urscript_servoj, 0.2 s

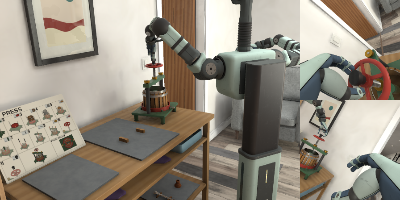R joints 146 92 54 105 39 -51 -82, 428 -295 353, 6 66 -75, 59 58 56, 60, tips 13 3 105, 20 76 105, 5 76 105, -8 34 55. L joints 168 44 24 99 44 -31 -56, 505 315 380, -2 1 -100, -95 31 2, 41, tips 12 -13 104, 20 -66 105, 5 -66 105, -8 -34 55. Torso joints 821. Base. Camera -1069 942 643, 89 -34 -30, -37 -93 -5
servoj([2.5430, 1.6061, 0.9452, 1.8257, 0.6892, -0.8967, -1.4320]) # right
rq_move(64) # right
set_thumb([0.013, 0.003, 0.105]) # right
set_index([0.020, 0.076, 0.105]) # right
set_middle([0.005, 0.076, 0.105]) # right
set_ring([-0.008, 0.034, 0.055]) # right
servoj([2.9250, 0.7673, 0.4103, 1.7206, 0.7712, -0.5465, -0.9720]) # left
rq_move(126) # left
set_thumb([0.012, -0.013, 0.104]) # left
set_index([0.020, -0.066, 0.105]) # left
set_middle([0.005, -0.066, 0.105]) # left
set_ring([-0.008, -0.034, 0.055]) # left
set_torso([0.821])
set_base([0.000, 0.000, 0.0000])

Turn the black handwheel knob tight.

servoj([2.5427, 1.6052, 0.9447, 1.8239, 0.6885, -0.8974, -1.4322]) # right
rq_move(63) # right
servoj([2.9146, 0.6564, 0.4739, 1.8038, 0.9593, -0.3354, -0.4913]) # left
rq_move(127) # left
set_ring([-0.008, -0.034, 0.056]) # left
set_base([0.000, 0.000, 0.0005])
